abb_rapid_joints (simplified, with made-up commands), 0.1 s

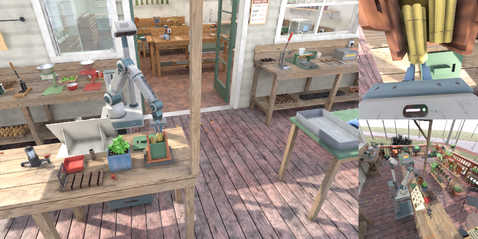R joints -39 32 1 105 -1 43 41, 448 319 132, 1 0 -100, -1 -100 0, 17. Torso joints 592. Base. Camera 1790 224 1034, -85 16 -51, 20 98 -3
MoveAbsJ [-38.9,32.0,0.7,104.9,-1.0,42.7,40.6], v10, fine, tool0;
g_MoveTo 16.7;
Set_torso [592.4];
Set_base [0.0,0.0,0.0];

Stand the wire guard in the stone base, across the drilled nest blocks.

MoveAbsJ [-38.8,32.1,0.7,104.6,-1.0,42.8,40.5], v20, fine, tool0;
g_MoveTo 14.8;
